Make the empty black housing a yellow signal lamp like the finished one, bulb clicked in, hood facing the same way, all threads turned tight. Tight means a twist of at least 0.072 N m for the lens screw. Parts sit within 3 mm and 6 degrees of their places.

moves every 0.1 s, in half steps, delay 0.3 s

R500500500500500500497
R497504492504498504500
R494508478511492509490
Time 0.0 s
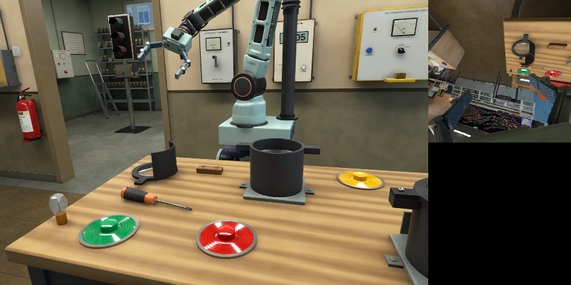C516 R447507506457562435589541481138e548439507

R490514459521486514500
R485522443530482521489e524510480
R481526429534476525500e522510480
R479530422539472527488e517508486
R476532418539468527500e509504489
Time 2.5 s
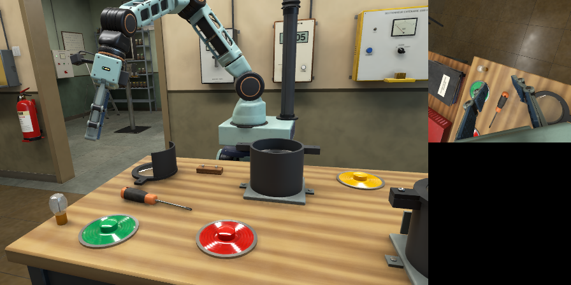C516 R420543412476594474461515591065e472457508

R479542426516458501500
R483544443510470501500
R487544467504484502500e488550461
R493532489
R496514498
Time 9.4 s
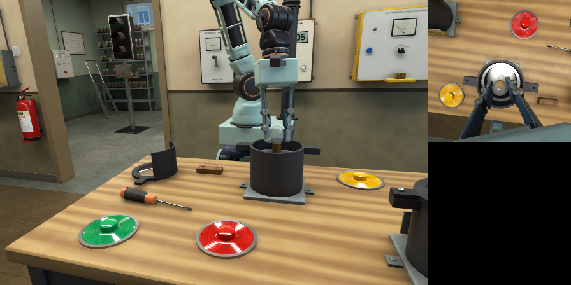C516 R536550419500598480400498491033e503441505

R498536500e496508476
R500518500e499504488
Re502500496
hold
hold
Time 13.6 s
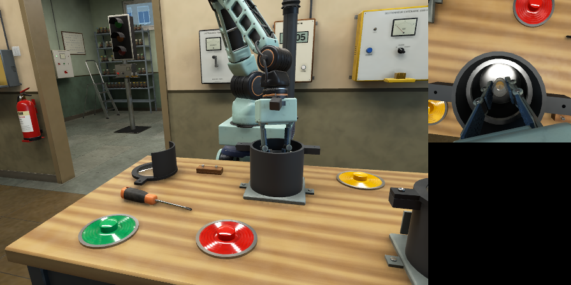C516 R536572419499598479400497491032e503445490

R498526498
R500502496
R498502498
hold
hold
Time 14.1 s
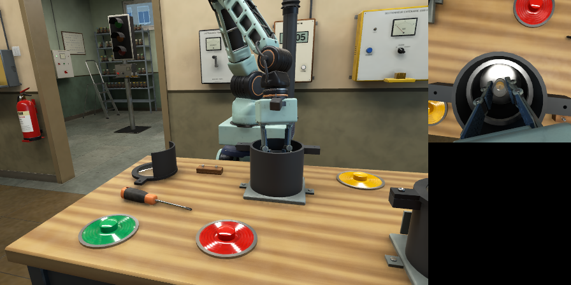C516 R536572419499598479400497491032e503445490

hold
hold
R498496500
R498492502
R498490502
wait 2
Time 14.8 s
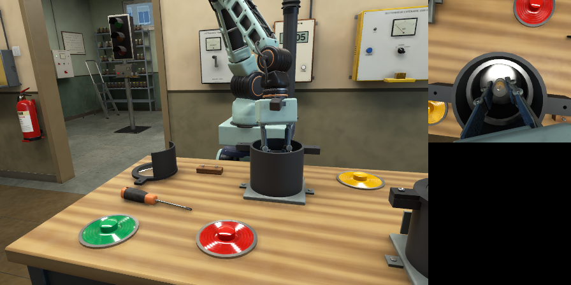C516 R536572419499598479400497491032e504444491

hold
hold
R500498502500500500500
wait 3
R500500500
hold
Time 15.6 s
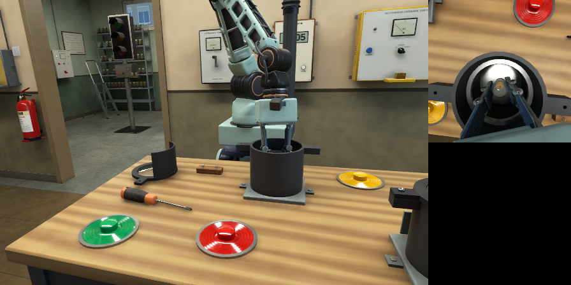C516 R536572419499598479400497491032e504444490

hold
hold
R500500500500500500514
hold
hold
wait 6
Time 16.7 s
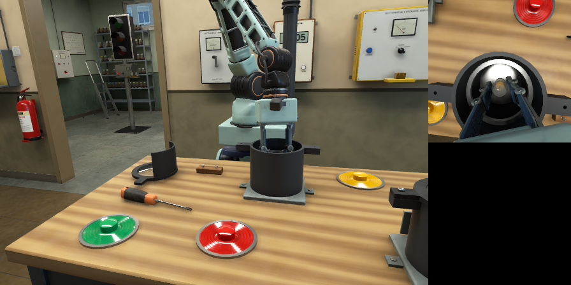C516 R536572419499598479400497491047e504444490

hold
R500468500
R498436500
R498420502
R500418500e515482557
R508414499500496498500e509486553
R518414502500490496506e496492549
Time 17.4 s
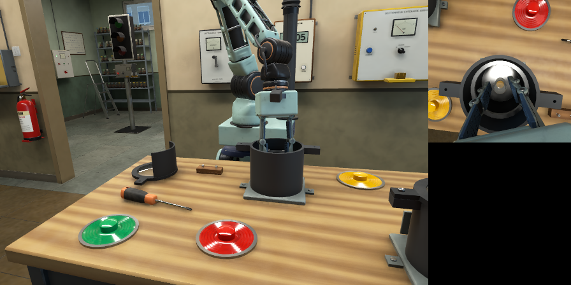C516 R536563419499598479400497491047e507441499

R545436510499476492500
R574460513497462488511
R590480514495454484500
R596492515493450485506
R596498515489450485500
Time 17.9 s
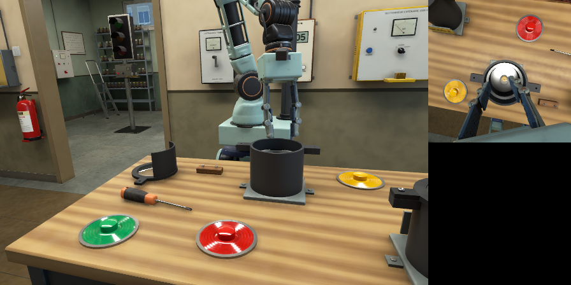C516 R541544420504598478402500482053e505440509

R598500515486450483503
R596506515484450483500
R594518515482452484500
R592544516480456484500
R588568514478458484500
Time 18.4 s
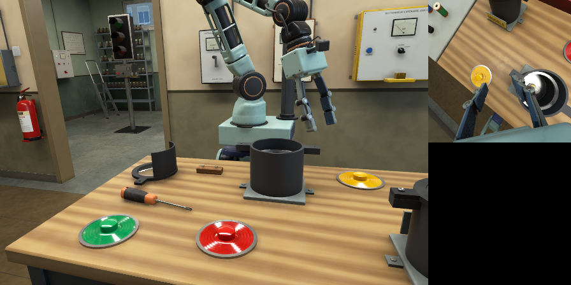C516 R566542424527594477421508440067e493445503

R578578513481464488500
R561574510485472489500
R535562507489482493500
R510546503
R500524500
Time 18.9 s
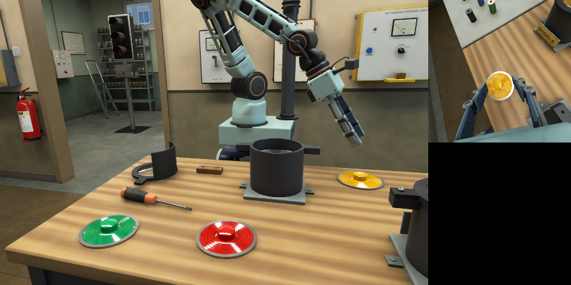C516 R592557429549584477455502411067e496451482

hold
hold
hold
R498522502
R499544506500500500495
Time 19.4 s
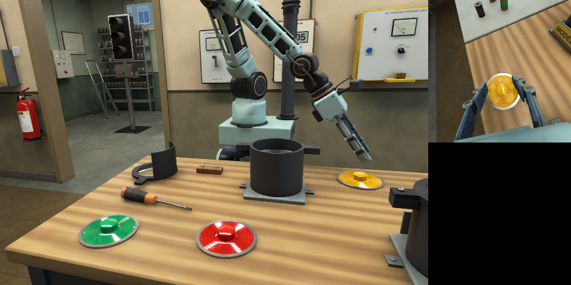C516 R595565429553582477460500408067e500451478

R498550504
R498544502498500500487
R498536502
R498528502500500502500
R498516500
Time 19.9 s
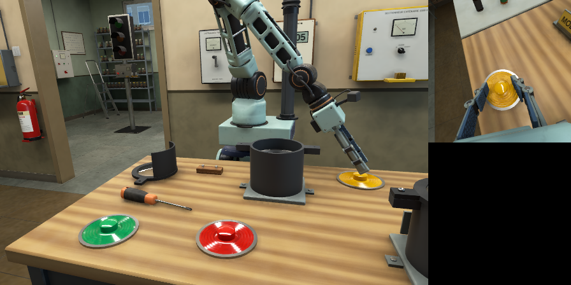C516 R595573430553582477460501408059e505451475

hold
hold
R500500500500500500473
hold
hold
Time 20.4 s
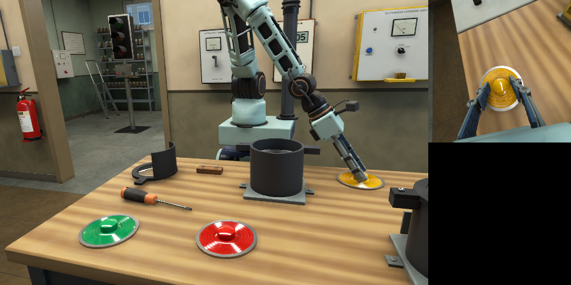C516 R595578430553582477460500408054e512451472

hold
hold
hold
hold
hold
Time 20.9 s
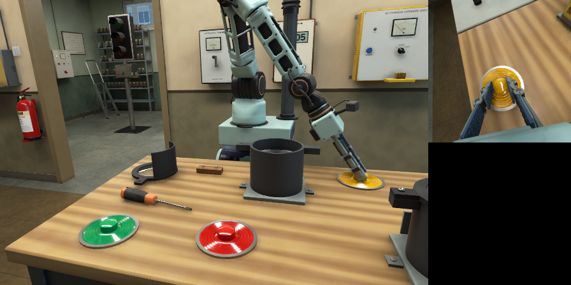C516 R595578430553582477460500408035e512451472

R500472500
R496442498
R484416497500504500500
R471400495500508498500
R457392492500512498500
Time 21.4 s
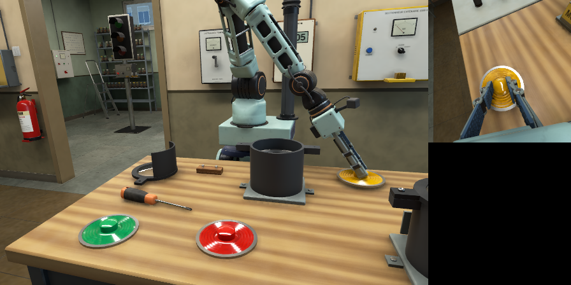C516 R595574430552582477460500408035e510451473

R445392491500514496500
R435400490500516496500
R422410487500520498500
R406440485500526498500
R390472482500530498500
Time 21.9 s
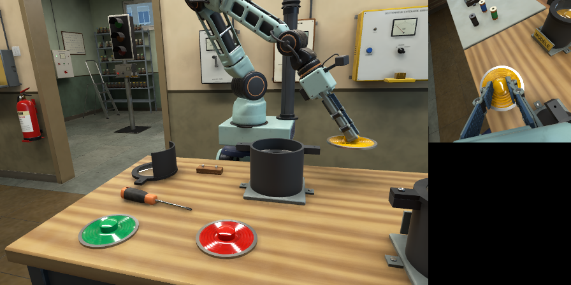C516 R584548429549582472450500413035e488450493

R380492481500532500500
R380504481500534500500
R388510482500532500500
R396516484500530502500
R427522489500520502500
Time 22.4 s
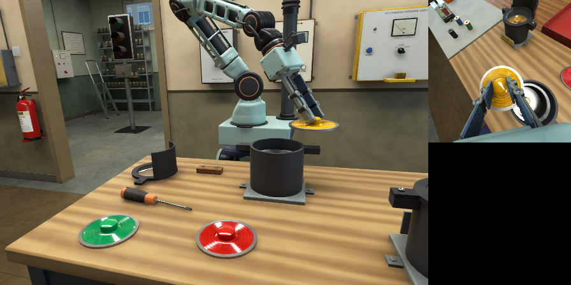C516 R556537424541582460430500429035e475454517

R459526494500512500500
R482516498
hold
R500500500
hold
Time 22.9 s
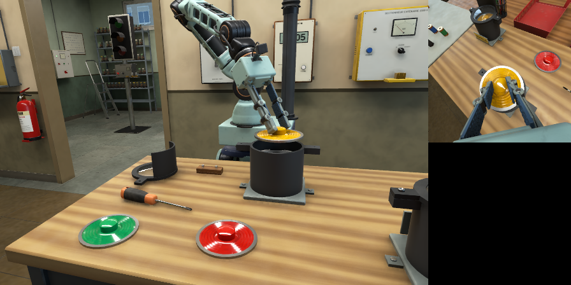C516 R536542421533582452417500444035e473455528

R500500500
R500504500
R498508502500500502500
R498508502502500502500
R500508502
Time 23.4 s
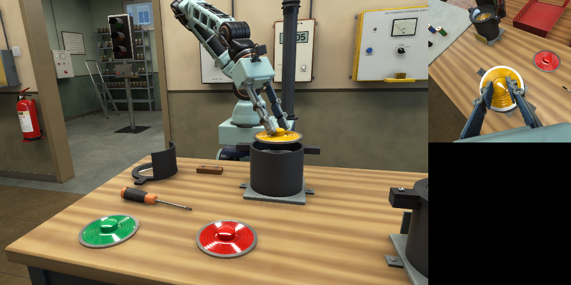C516 R535543421532582452417500444035e474455528

R500510500
R500510500
R500510500
R500510500
R500510500
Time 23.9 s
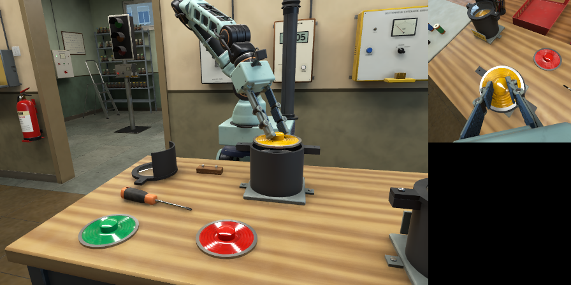C516 R535546421532582453417500444035e474454526

R500508500
R500508500
R498510500
R498510500
R500510502
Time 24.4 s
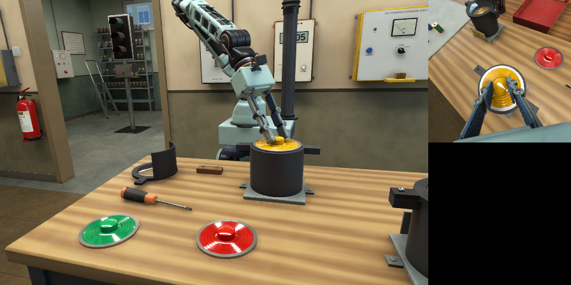C516 R535548421532582453417500444035e475454525

R500510502
R500510500
R500510500
R500510500
R500510500
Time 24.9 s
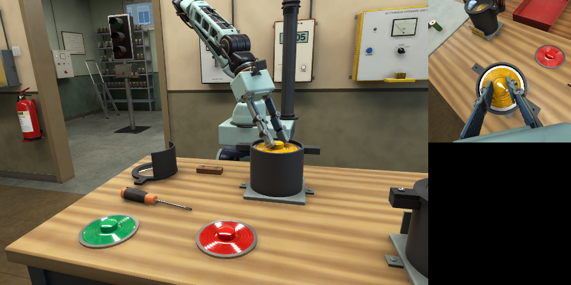C516 R535552421532582453417500444035e476453523

R500510500
R500510500
R498510500
R500508500
R500508502
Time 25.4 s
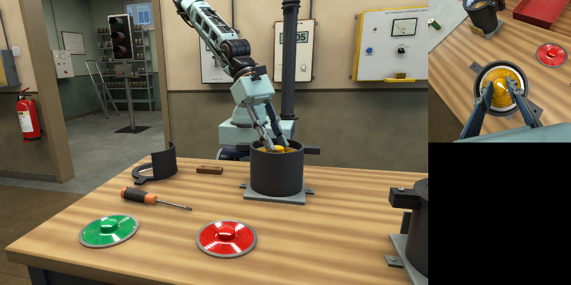C516 R535555421532582453417500444035e477452521

R500500500
hold
R500500500
hold
hold
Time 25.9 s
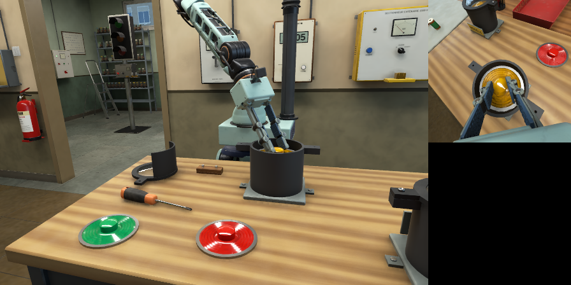C516 R535556421532582453417500444035e477452520

hold
R500500502500500500515
hold
hold
hold
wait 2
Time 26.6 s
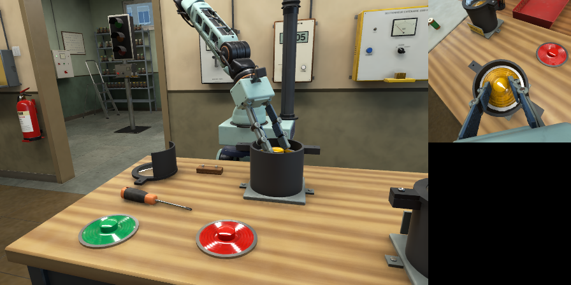C516 R535556421532582453417500444050e477452521

R498472500
R490444505502502502500
R460436520504510502500
R429446535504518502497
R402462547506524499500
R392482552506528499496
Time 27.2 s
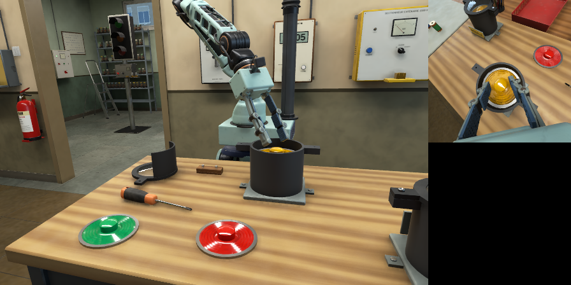C516 R532546423529583453415500447050e475454529

R387494555506530501500
R385500557506530503500
R385502555506528503500
R387504555506528501500
R387514555504530502500
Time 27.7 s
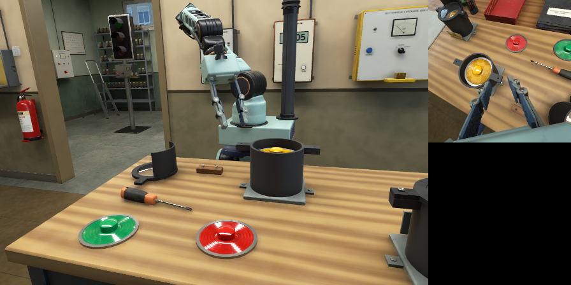C516 R503541437517586451405501470045e476463557

R389526555504530504500
R402538547502526504500
R415546540502522504500
R438540530502518502500
R460528520502512502500
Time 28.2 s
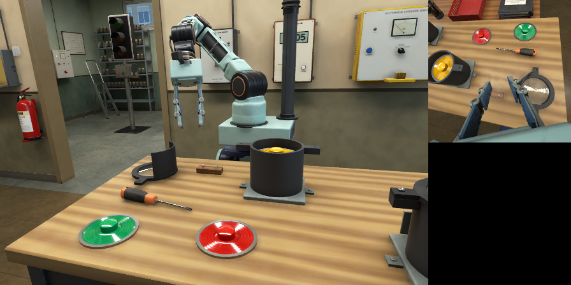C516 R476545450504587451400501493045e481469570

R479516510
R494504503500502502500
R500500500
hold
R500504500500500500496
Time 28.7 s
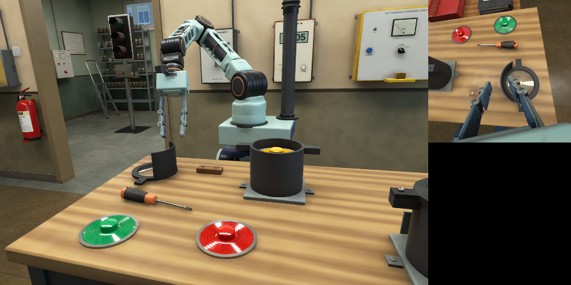C516 R464552456498587451400500504045e484470574

R500522496
R499542492500502500487
R499550492
R500550498500500502490
R500544500
